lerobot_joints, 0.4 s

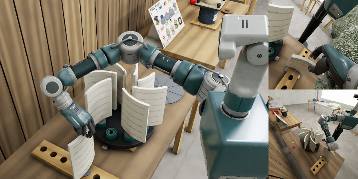R joints 99 34 -112 72 133 -97 -124, 518 -154 983, 0 0 -100, -92 39 0, 31, tips 15 24 125, 24 69 125, 6 70 125, -10 40 66, -21 39 60. Torso joints 710. Base. Camera 337 551 1801, -1 -76 -64, -100 -3 4
{"j1.pos": 99.2, "j2.pos": 34.4, "j3.pos": -111.8, "j4.pos": 72.3, "j5.pos": 133.4, "j6.pos": -97.2, "j7.pos": -124.0, "grip.pos": 32, "thumb_x.pos": 14.6, "thumb_y.pos": 23.9, "thumb_z.pos": 124.6, "index_x.pos": 23.9, "index_y.pos": 69.5, "index_z.pos": 125.3, "middle_x.pos": 6.4, "middle_y.pos": 69.6, "middle_z.pos": 125.4, "ring_x.pos": -9.9, "ring_y.pos": 40.1, "ring_z.pos": 65.9, "little_x.pos": -21.4, "little_y.pos": 38.9, "little_z.pos": 59.6, "t1.pos": 710.3, "forward.pos": 0.0, "left.pos": 0.0, "turn_left.pos": 0.0}

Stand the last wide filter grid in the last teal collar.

{"j1.pos": 98.3, "j2.pos": 34.1, "j3.pos": -111.8, "j4.pos": 71.7, "j5.pos": 132.9, "j6.pos": -96.8, "j7.pos": -124.2, "grip.pos": 32, "thumb_x.pos": 14.6, "thumb_y.pos": 23.1, "thumb_z.pos": 124.5, "index_x.pos": 23.8, "index_y.pos": 70.1, "index_z.pos": 125.5, "middle_x.pos": 6.3, "middle_y.pos": 69.7, "middle_z.pos": 125.4, "ring_x.pos": -9.9, "ring_y.pos": 40.2, "ring_z.pos": 65.8, "little_x.pos": -21.1, "little_y.pos": 38.9, "little_z.pos": 59.1, "t1.pos": 710.3, "forward.pos": 0.0, "left.pos": 0.0, "turn_left.pos": 0.0}
